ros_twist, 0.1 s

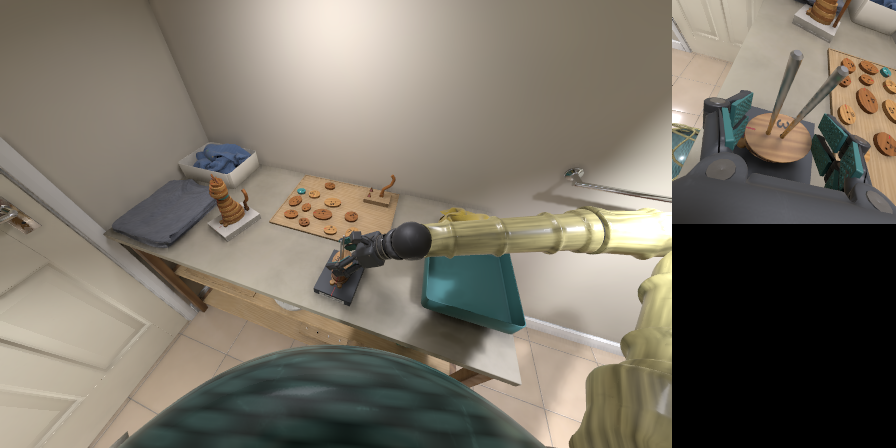R 518 20 108, 24 70 -67, 95 -32 0, 84. Base. Head 4 46. Camera 130 5 657, 69 5 -72, 7 -100 0

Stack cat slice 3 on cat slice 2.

twist: {linear: {x: 0.007, y: -0.001, z: -0.066}, angular: {x: 0.00, y: 0.00, z: 0.00}}
gripper: {position: 0.075}
cmd_vel: {linear: {x: 0.000, y: 0.000}, angular: {z: 0.00}}
head: {pan: 0.00, tilt: 0.00}
